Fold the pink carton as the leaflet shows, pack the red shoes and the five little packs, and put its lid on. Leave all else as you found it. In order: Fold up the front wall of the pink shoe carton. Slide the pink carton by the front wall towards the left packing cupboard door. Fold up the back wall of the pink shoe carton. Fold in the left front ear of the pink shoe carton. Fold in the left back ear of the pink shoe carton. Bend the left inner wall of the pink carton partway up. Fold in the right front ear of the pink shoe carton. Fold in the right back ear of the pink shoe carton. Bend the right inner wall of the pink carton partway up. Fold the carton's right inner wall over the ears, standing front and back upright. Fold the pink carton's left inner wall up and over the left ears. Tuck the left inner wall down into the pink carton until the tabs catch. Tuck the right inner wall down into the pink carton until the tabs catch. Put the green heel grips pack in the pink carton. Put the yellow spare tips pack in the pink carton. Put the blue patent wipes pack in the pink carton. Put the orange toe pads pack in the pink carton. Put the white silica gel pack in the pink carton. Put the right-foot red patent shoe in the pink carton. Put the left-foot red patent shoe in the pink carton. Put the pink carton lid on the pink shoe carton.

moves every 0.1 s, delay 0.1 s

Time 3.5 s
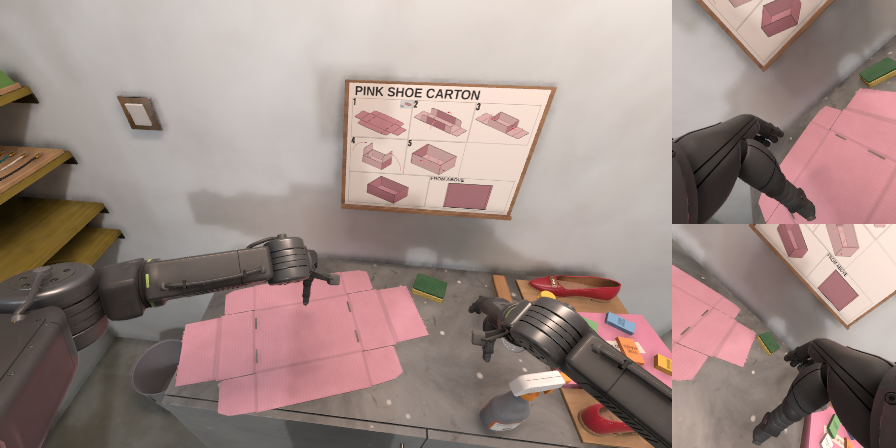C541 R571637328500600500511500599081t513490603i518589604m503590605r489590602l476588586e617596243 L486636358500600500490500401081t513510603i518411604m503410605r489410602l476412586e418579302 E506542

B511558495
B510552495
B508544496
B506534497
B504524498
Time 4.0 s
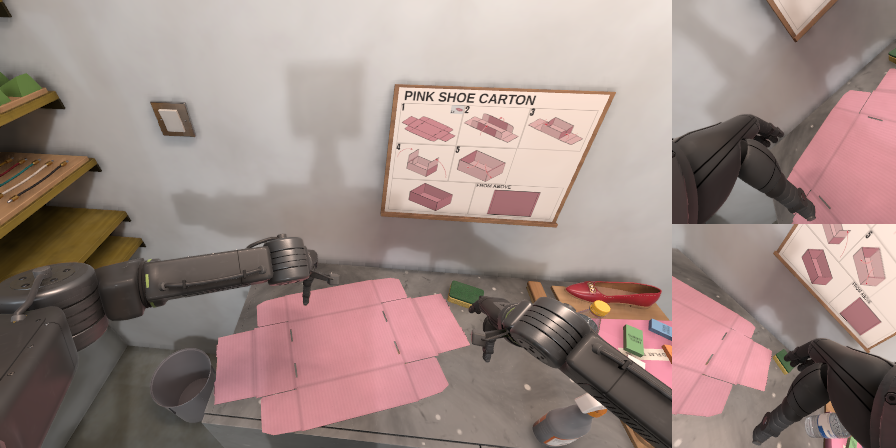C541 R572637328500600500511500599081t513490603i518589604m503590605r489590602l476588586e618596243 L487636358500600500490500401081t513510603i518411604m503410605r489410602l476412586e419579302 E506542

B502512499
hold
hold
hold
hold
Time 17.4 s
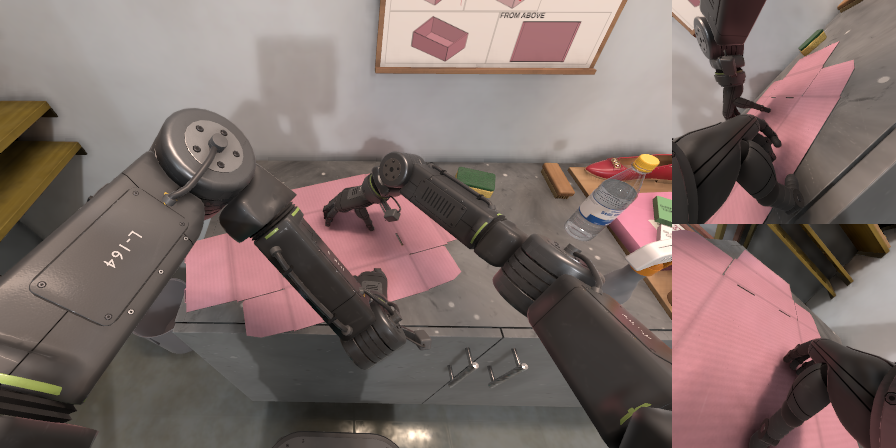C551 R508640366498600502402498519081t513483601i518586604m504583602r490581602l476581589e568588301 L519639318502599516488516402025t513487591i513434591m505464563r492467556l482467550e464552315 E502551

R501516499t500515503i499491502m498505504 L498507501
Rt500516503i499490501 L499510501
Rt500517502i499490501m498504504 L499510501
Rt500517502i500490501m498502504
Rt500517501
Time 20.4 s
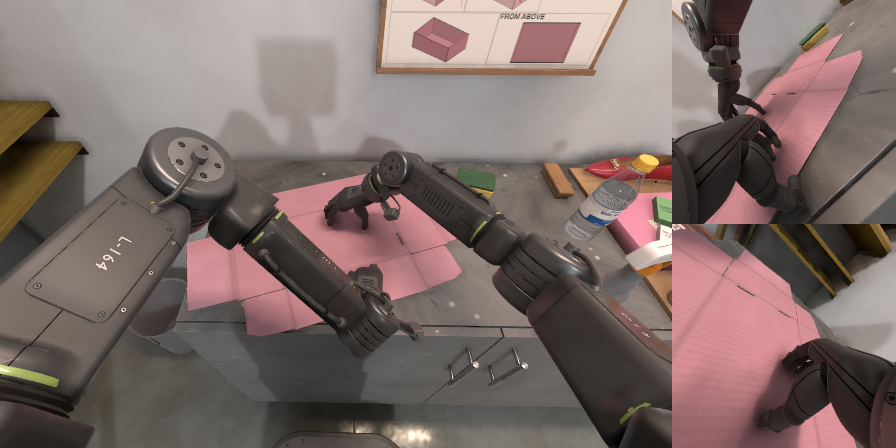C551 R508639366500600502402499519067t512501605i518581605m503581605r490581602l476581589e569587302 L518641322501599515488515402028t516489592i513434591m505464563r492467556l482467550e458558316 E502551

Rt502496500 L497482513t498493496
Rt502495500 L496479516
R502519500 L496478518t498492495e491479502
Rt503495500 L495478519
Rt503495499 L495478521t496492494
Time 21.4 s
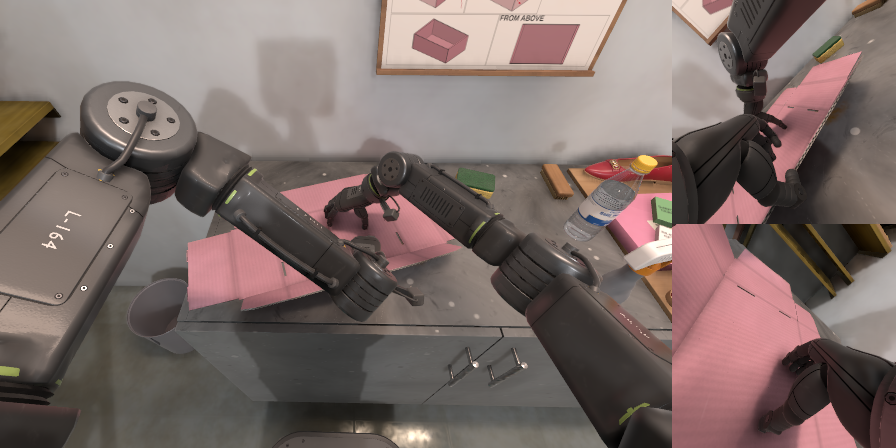C550 R508640367500600503402499519069t511499604i518581605m502581605r490581602l476581589e569588302 L516626329502599515488515402022t516483588i513434591m505464563r492467556l482467550e451546318 E502551

Rt505495499m503501502 Lt497500498
Rt506495500 Lt498501499
Rm504501503 Lt498502500
Rt506494500i499500500 L500506505t499503500
Rt506494499 L501503497t499503500
L500505486501499499500t498503500e511500499
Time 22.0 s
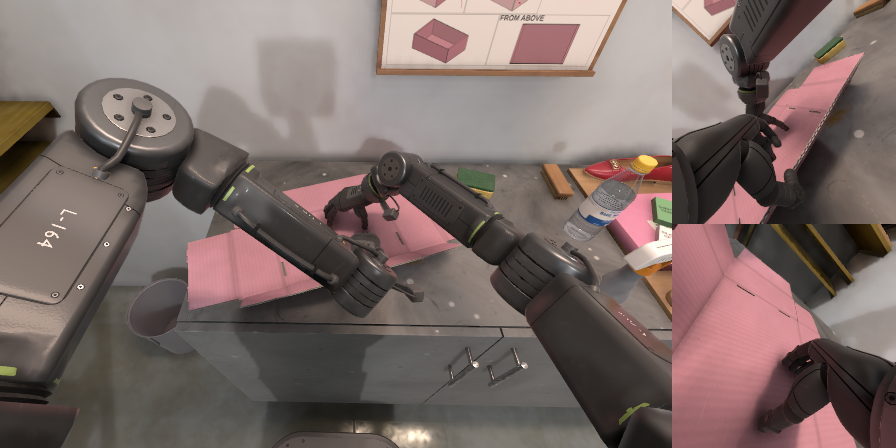C550 R508640367500600503402499519070t512498605i518581605m503581605r490581602l476581589e568587302 L516625329501599515488515402022t516483588i513434591m505464563r492467556l482467550e451546318 E502551

L495514474t498503500e522495498
Rm502502503 L489526466t499503501e530496497
R504518496t502498499m501502503 L482540467500500500500t500502501e530505497
Rt501498500 L478547476e522516498
Rm501502503 L479543489e503525500
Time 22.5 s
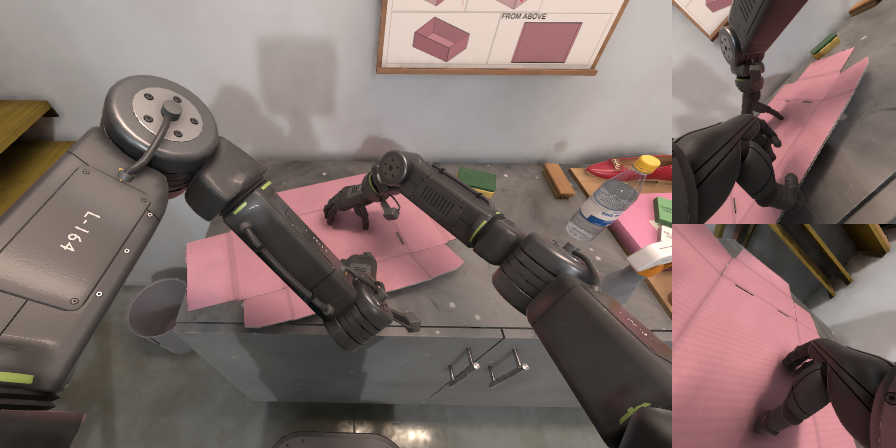C551 R508640367499600502402499519072t515496604i517581605m505580605r490581602l476581589e569587301 L514632320502599516489517402025t514487590i513434591m505464563r492467556l482467550e458545316 E502551

Rt501498500m501502503 L482532502t499500500e489525501
Rm500502503 L485519514e475521502
Rt501498499 L488507520e472512502
Rt500498499 L492495518t501500500
L493485518
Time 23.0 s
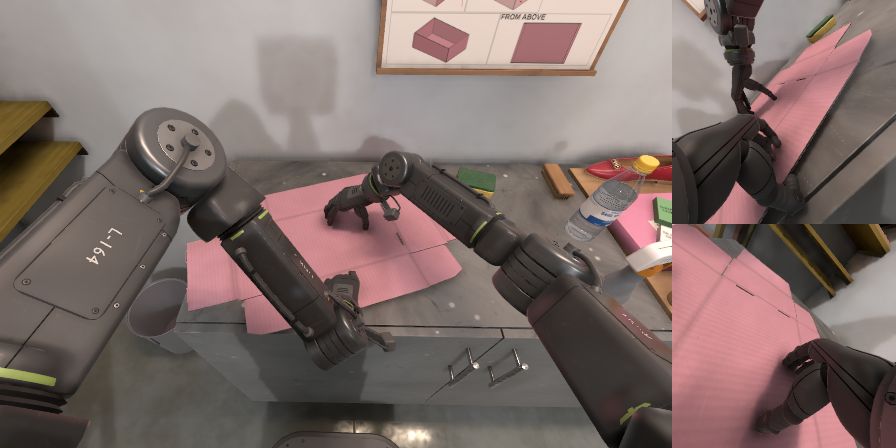C551 R508640367499600502402499519071t514498605i517581605m503581605r490581602l476581589e569587301 L507643319502599516489516402026t515488590i514435590m505464563r492467556l482467550e455553317 E502551

Rt501498500 L495473517i499499502
Rm501501503 L494465520e482467500
L492463528t499499500e480465498
L490466535e471474497
L488472543i500500499e466483496
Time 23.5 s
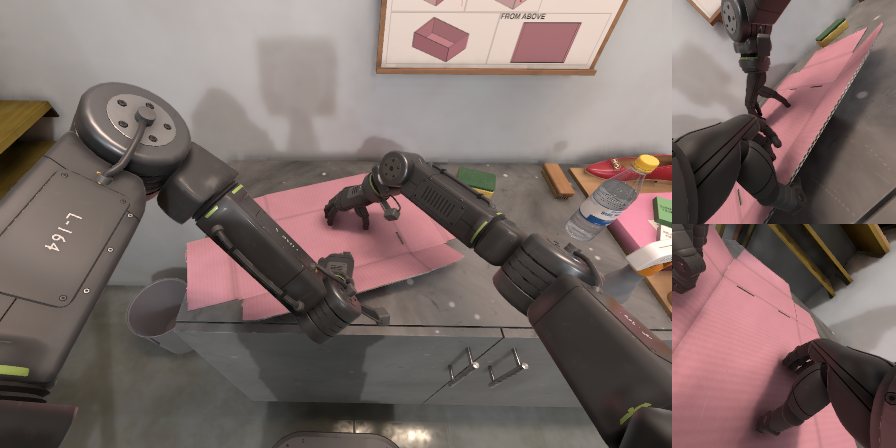C551 R508639367499600502402499519071t513498604i517581605m503581605r490581602l476581589e569587301 L505633326502599516489516402027t516488591i513434592m505464563r492467556l482467550e448545317 E502551

Rt500498500m501500503 L486479547t497497499e466486496
L485488550t496497499
Rt500499500 L485497548t496496499e477502497
Rm502500503 L487504544e476514497
L488508538t497497499e478520497
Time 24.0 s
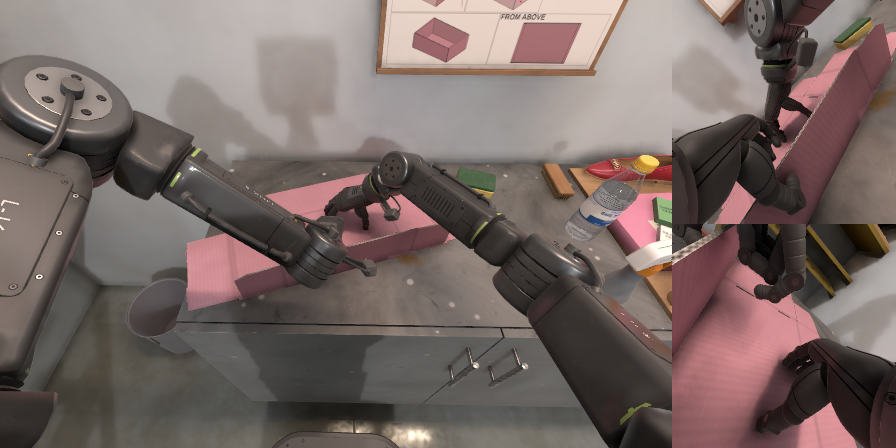C551 R508640366499600502402499519071t513497605i517581605m503581605r490581602l476581589e569588301 L500626341502599515489516402026t514488591i513434591m505464563r492467556l482467550e437540316 E502551

Re495504500 L490509530t497497499e483521498
Le487516498
L498498507
Rt499500500m501500502 L501487496
L505472486
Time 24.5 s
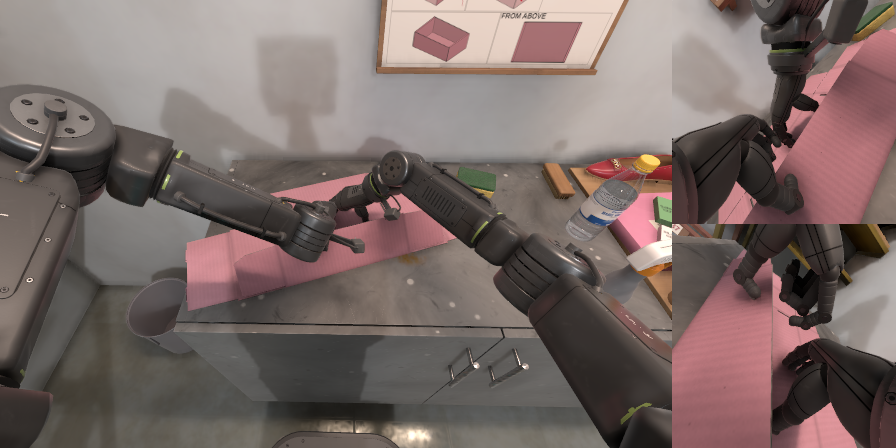C551 R508639366499600502402498519071t514497605i517581605m504581605r490581602l476581589e569587301 L497627351502599516489516402025t513486590i513434591m505464563r492467556l482467550e431546315 E502551

L506463482e496476497
L507463482e499471497
Rt498501500 L505471487t500499500e502471497
L503482493t501501500e504480498
Lt502502500
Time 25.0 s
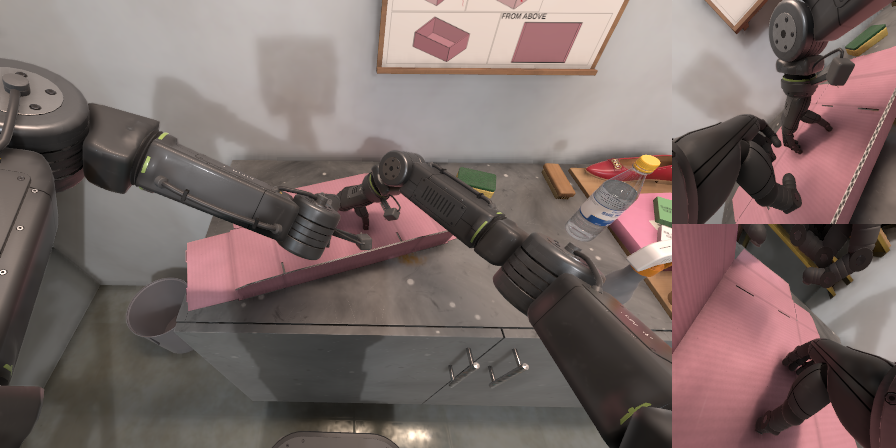C551 R508639366499600502402499519071t513497604i517581605m504581605r490581602l476581589e569587301 L499616345502599516489516402023t511485590i513434591m505464563r492467556l482467550e430538314 E502551

hold
Rm501500503
Rt498502500
hold
Lt501500500
Rt497502500
L501502502
Rt497503501 L501502504
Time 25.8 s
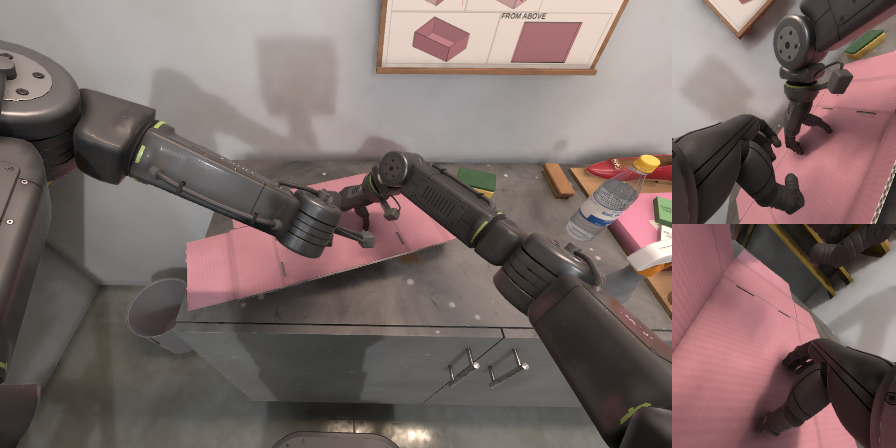C551 R508639366499600502402499519071t513497604i517581605m503581605r490581602l476581589e569587301 L499613344502599516489516402025t514487590i513434591m505464563r492467556l482467550e430536313 E502551

Lt499500500
Rm501500504 L501502503
hold
Rt497503500
hold
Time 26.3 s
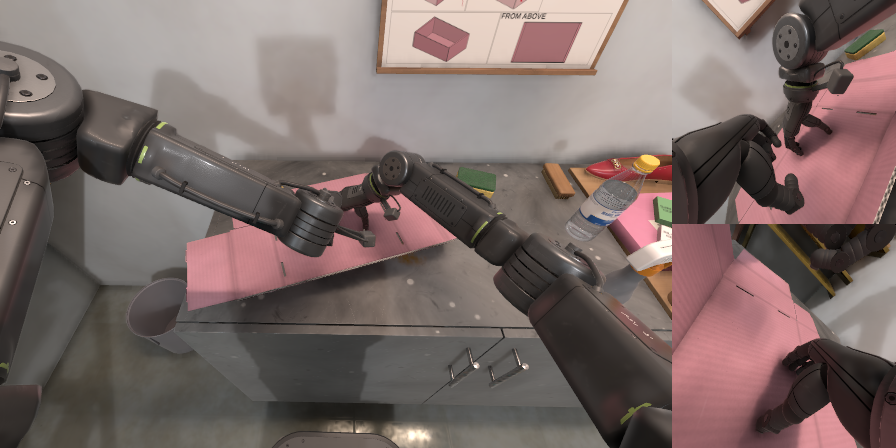C551 R508639366499600502402499519071t513498605i517581605m503581605r490581602l476581589e569587301 L499614344502599516489516402025t513487590i513434591m505464563r492467556l482467550e430536314 E502551

hold
R502511498 L496500504
R502502498 L491499508499500500500
R502482498m501499502 L482498514497500500500
R501461497t499501500m501498502 L473496520496500501500
R500443490499501498500t502499500m501496500 L462493526495500501500e470488488
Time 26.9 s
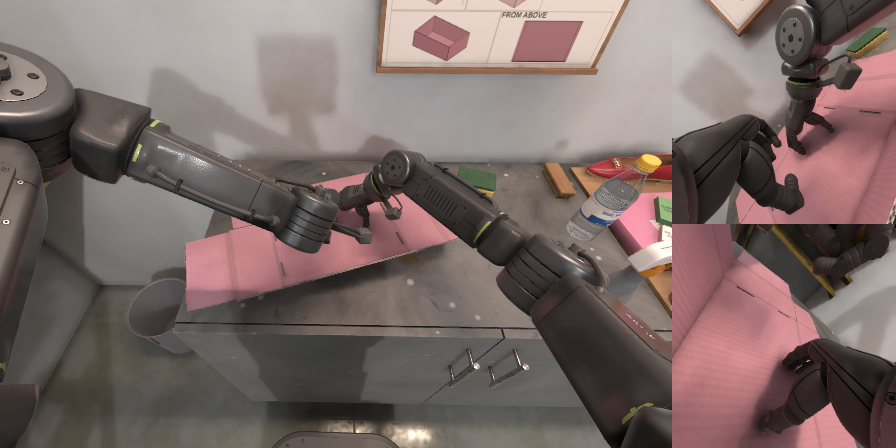C551 R509638365499600501402499519070t511500605i517581605m504583607r490581602l476581589e570587300 L497613345502599515489515402025t513487590i513434591m505464563r492467556l482467550e428535312 E502551

R501436480500504499500t502498500m500499498 L454490531494500501500e464492485
R503449475501510501500m499500498 L448490535493501501500e460498483
R504466474501516502500m499501498 L445490539492501501500e463501483
R504481474501521503500 L443490541492501501500e465506483
R504489471502523504500 L443490542492500501500e473506486
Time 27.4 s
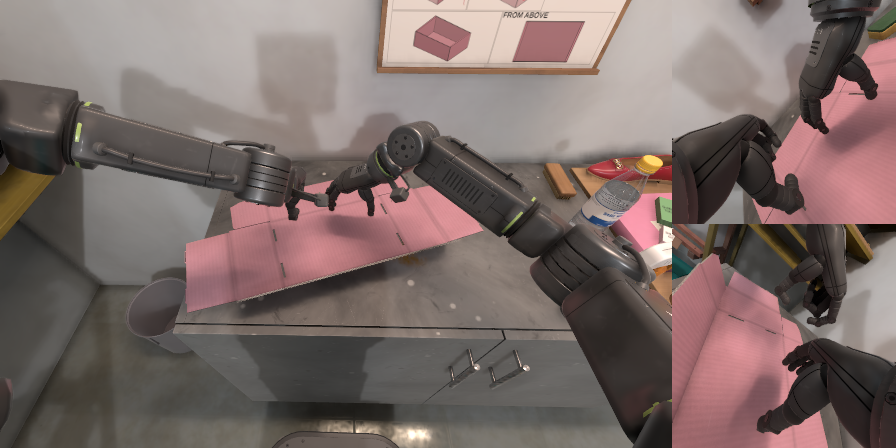C551 R510619359501600502404500527070t512498605i517581605m504580606r490581602l476581589e581582299 L481611357500600506488506401025t513487590i513434591m505464563r492467556l482467550e415533306 E502551

R504493467502524505500 L443490540493500500500e480504489
R504495463503524505500 L445490539493500501500
R504496461502525505500 L450491535494500501500
R504497461502525505500 L458492530495500501500
R504497461502525505500 L468494522496500500500
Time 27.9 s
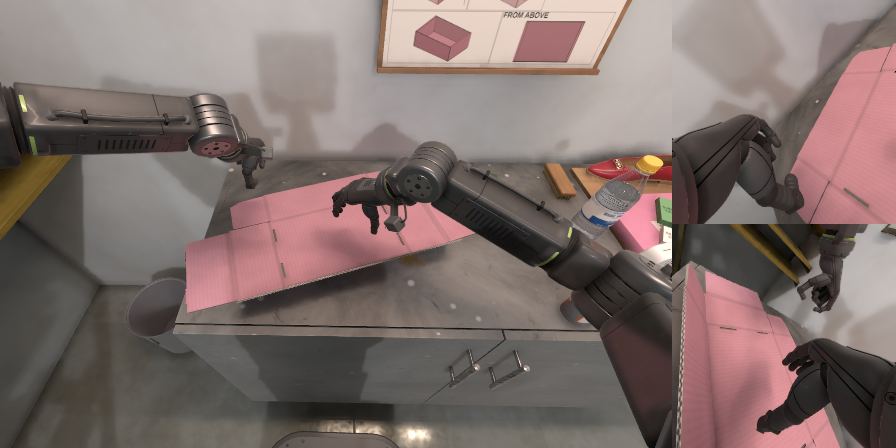C551 R511616347497600506417494556070t512498605i517581605m503581605r490581602l476581589e592586290 L459607372499600495488495401025t513487590i513434591m505464563r492467556l482467550e407534301 E502551

R504496461502524504500 L478496515
R504496462502524504500 L488497508
R504497465503525504500e505514483
R504498470503524504500e503510488 L498499501500500501500
R503501477502522504500e502506493
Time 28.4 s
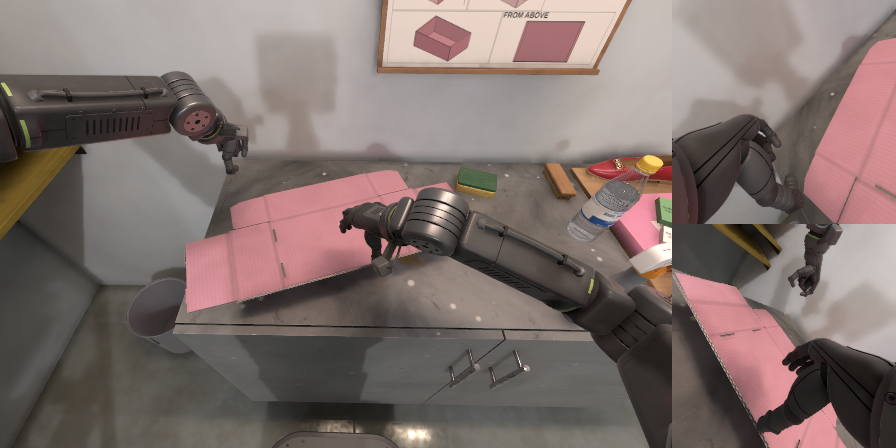C551 R513615333494599510440488579070t512498605i517581605m503581605r490581602l476581589e597592281 L451606379500600491488491401025t513487590i513434591m505464563r492467556l482467550e406535301 E502551

R502506482502515503500e501504495
R500514487501509502500
R499525494
R498532502
R497533506
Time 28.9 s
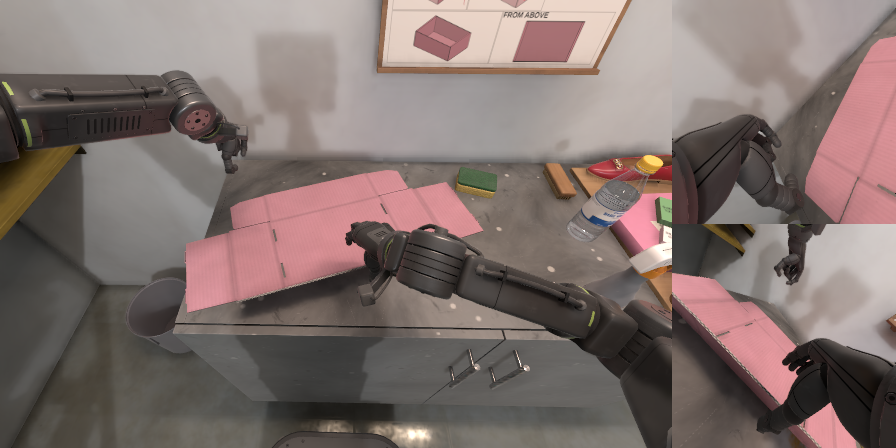C551 R513618326492599514457484589070t512498605i517581605m503581605r490581602l476581589e598594278 L450606379499600491488491401025t513487590i513434591m505464563r492467556l482467550e406535301 E502551

R498528507
R498519504
hold
hold
hold
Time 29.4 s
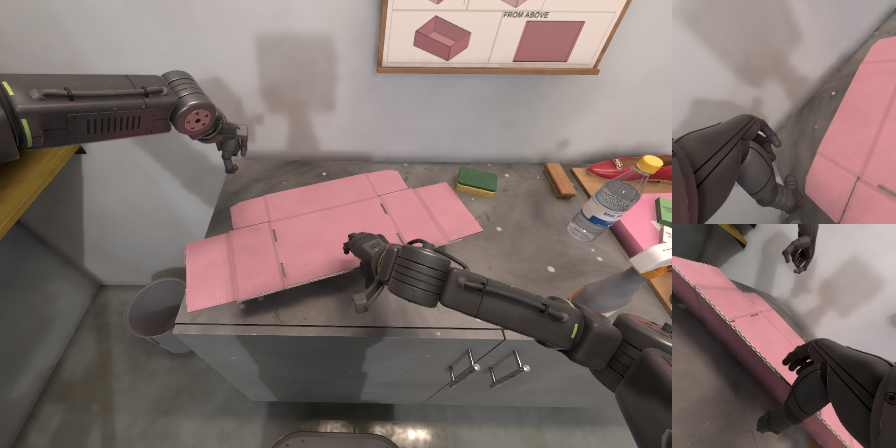C551 R512628329492599514458484589070t512498605i517581605m503581605r490581602l476581589e596598276 L450606379499600491488491401025t513487590i513434591m505464563r492467556l482467550e406535301 E502551

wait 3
L500499498
R501499500 L501498496
hold
hold
R501500499 L500499498
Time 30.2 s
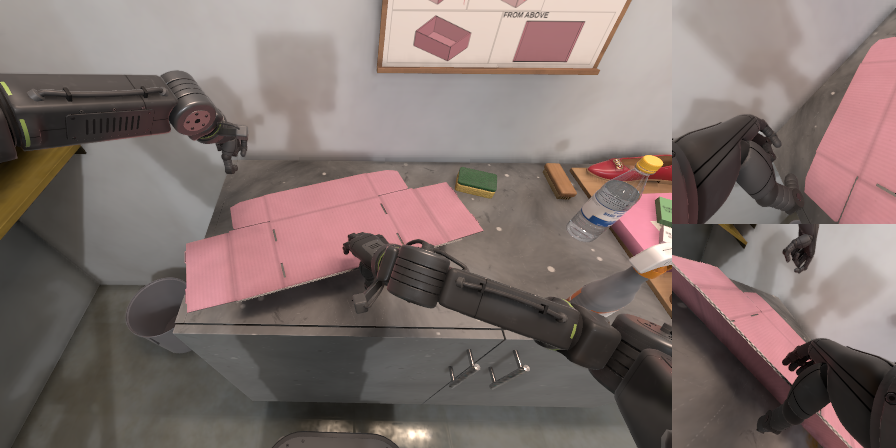C551 R512628329492599514458484589070t512498605i517581605m503581605r490581602l476581589e596598276 L450606379499600491488491401025t513487590i513434591m505464563r492467556l482467550e406535301 E502551

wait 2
Rt500501500i500499500m500498500r500499500l500498501
Rt500504500i500495500m500495500r500495500l500496502
hold
Rt500504500i500496500m500495500r500495500l501496501
Rt500504500i500495500m500495500r500495500l501496501
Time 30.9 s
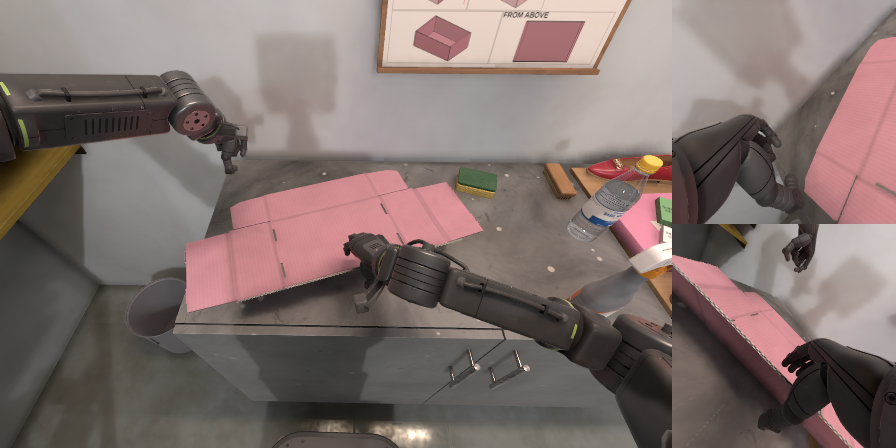C551 R512628329492599514458484589063t512501605i517577605m503577605r490577602l476578591e597598276 L450605378499600491488491401025t513487590i513434591m505464563r492467556l482467550e406535301 E502551

Rt500504500m500495500r500495500l500494501
Rt500504500i501495500m500495500r500495500l500494500
Rt500504500i501495500m500495500r500495500
Rt500504500i500495500m500495500r500495500l500496500
Rt500504500i500495500m500495500r500495500l500495500
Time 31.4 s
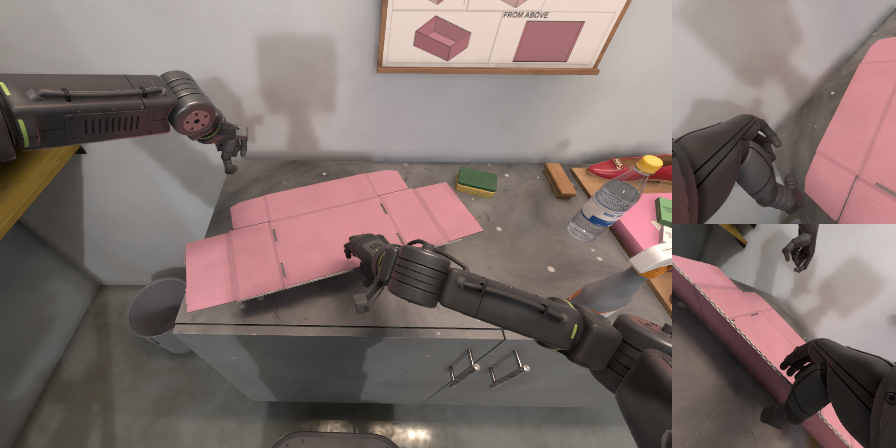C551 R512628329492599514458484589051t512506605i518570605m504570605r490570602l477569592e597598276 L450605378499600491488491401025t513487590i513434591m505464563r492467556l482467550e406535301 E502551

Rt500504500i500495500m500495500r500495500l500495500
Rt500504500i500495500m500495500r500495500l500496500
Rt500504500i500495500m500495500r500495500l500495500
Rt500504500i500495500m500495500r500495500l500495500
Rt500505500i500495500m500495500r500495500l500495500
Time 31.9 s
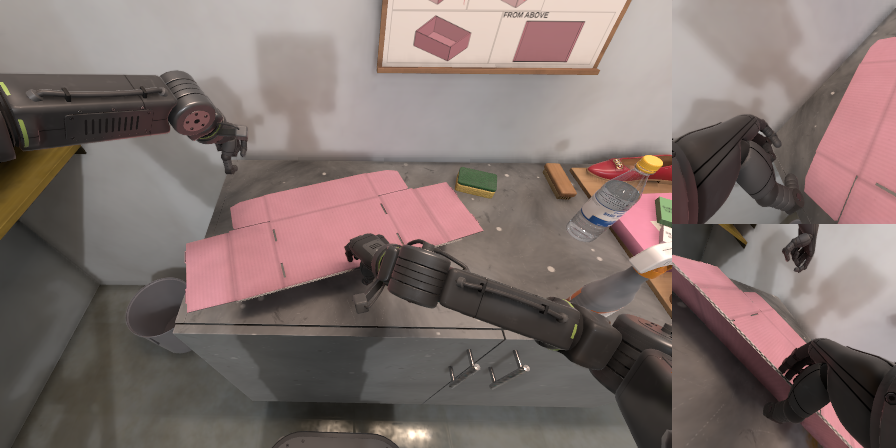C551 R512628329492599514458484589038t512512605i518563605m504562605r490563602l477563592e596598276 L450606378499600491488491401025t513487590i513434591m505464563r492467556l482467550e406535301 E502551

Rt500505500i500495500m500495500r500495500l500495500
Rt500505500i500495500m500495500r500495500l500495500
Rt500505500i500495500m500495500r500495500l500495500
Rt500506500i500495500m500495500r500495500l500495500
Rt500506500i500494500m500495500r500495500l500495500
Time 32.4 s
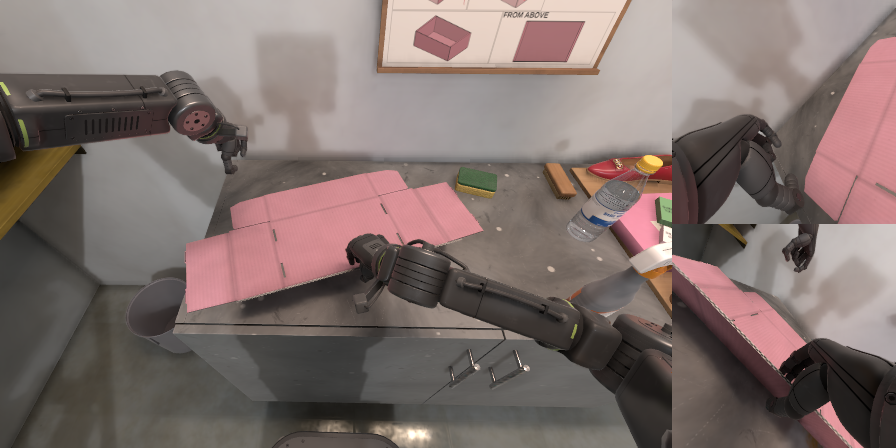C551 R512628329492599514458484589023t512519605i518555605m504554605r490555602l477555592e596598276 L450606378499600491488491401025t513487590i513434591m505464563r492467556l482467550e406535301 E502551

Rt500506500i500494500m500495500r500495500l500495500
Rt500506500i500494500m500495500r500495500l500495500
Rt500506500i500494500m500495500r500495500l500494500
Rt500506500i500494500m500495500r500494500
Rt500506500i500495500m500495500r500495500
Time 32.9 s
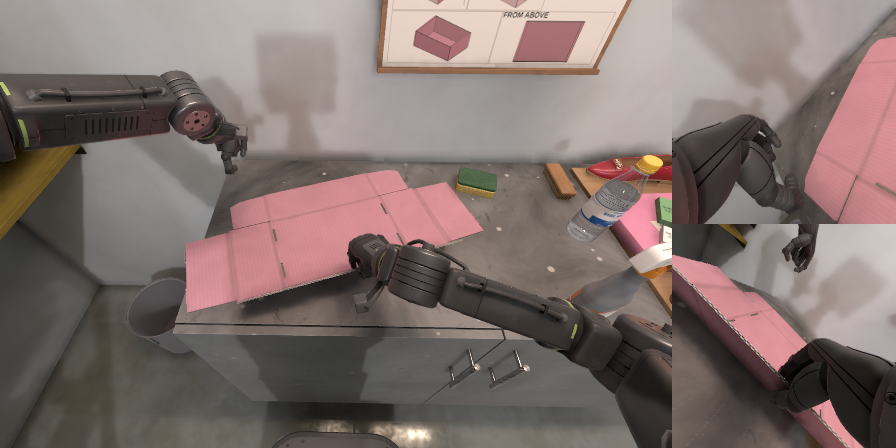C551 R512628329492599514458484589007t513527605i518547606m504547606r490548602l476547592e596598276 L450606378499600491488491401025t513487590i513434591m505464563r492467556l482467550e406535301 E502551

Rt500505498i500496498m500499499r500493500l501496500
Rt502518492i499488494m500496497
Rt504530485i498482491m500493495
Rt505533481i498479489m501491495r501494497
Rt504531482
